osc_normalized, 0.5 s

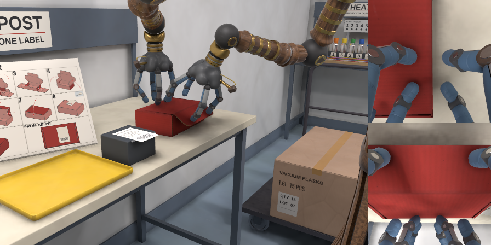R 580 -16 943, 48 3 -87, 58 74 35, 146, tips 0 -83 179, 81 1 178, 0 82 179, -83 0 179. L 731 -12 947, -1 0 -100, 69 73 -1, 57, tips 0 38 179, 39 1 179, -1 -39 179, -38 0 179. Base. Camera -103 1083 1264, 52 -80 -29, -84 -54 0

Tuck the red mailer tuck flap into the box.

[0.070, 0.006, -0.092, 0.007, -0.183, 0.000, -0.49, 0.000, 0.008, 0.000, 0.008, -0.004, 0.005, 0.000, 0.000, 0.000, 0.000, 0.000, 0.000, -0.002, -0.001, 0.002, 0.000, 0.000, 0.000, 0.38, 0.000, 0.000, 0.000, -0.011, -0.008, -0.001, 0.006, 0.004, -0.003, 0.000, 0.000, 0.000, 0.000, 0.000, 0.000]
